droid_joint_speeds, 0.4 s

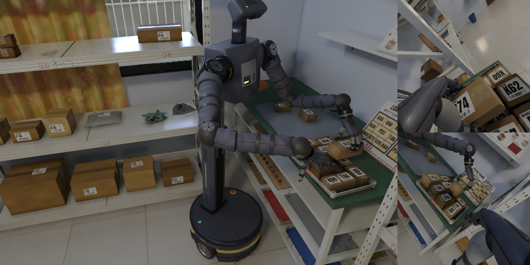R joints 56 49 -60 85 104 -61 -56, 559 -195 246, 3 13 -99, 23 96 14, 96, tips 15 -12 123, 21 106 124, 4 106 125, -13 107 122, -28 104 102. L joints 23 19 -13 94 33 -77 -14, 581 201 174, -1 1 -100, -87 49 2, 68, tips 15 -4 125, 21 -87 125, 4 -88 125, -12 -88 122, -27 -85 109. Torso joints 873. Base. Camera 807 -1076 940, -60 61 -52, 73 68 -4

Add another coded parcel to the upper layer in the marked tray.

[0.00, 0.00, 0.00, -0.01, 0.00, 0.00, 0.00, 0.00, 0.000, 0.000, 0.000, 0.000, 0.000, 0.000, 0.000, 0.000, 0.000, 0.000, 0.000, 0.000, 0.000, 0.000, 0.000, 0.12, -0.05, -0.05, -0.19, 0.03, 0.06, -0.10, 0.45, 0.000, 0.000, 0.000, 0.000, 0.000, 0.000, 0.000, 0.000, 0.000, 0.000, 0.000, 0.000, 0.000, 0.000, 0.000, 0.000, 0.000, 0.000, 0.000]
